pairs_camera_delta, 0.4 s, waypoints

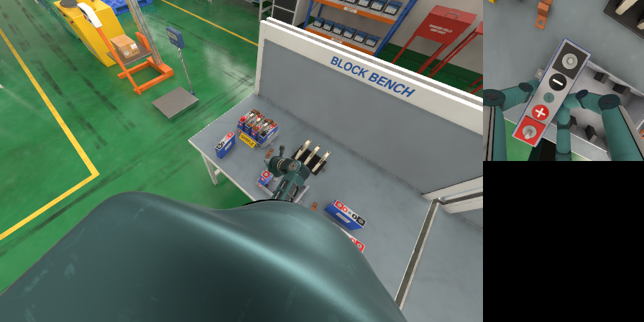R 176 56 841, 7 28 96, 73 64 -24, 25, tips 0 -46 152, 7 4 143, -7 4 143. Base. Camera 869, 0 -49 -87

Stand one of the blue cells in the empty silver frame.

position x=-2 y=+6 z=+8 rotation rx=+0.6 ry=-0.4 rz=+0.3 grip=-15 thumb thumb_x=+0 thumb_y=+48 thumb_z=-21 index index_x=-18 index_y=-11 index_z=-16 middle middle_x=+18 middle_y=-11 middle_z=-16 | base forward=+0 left=+0 turn_left=+0.0
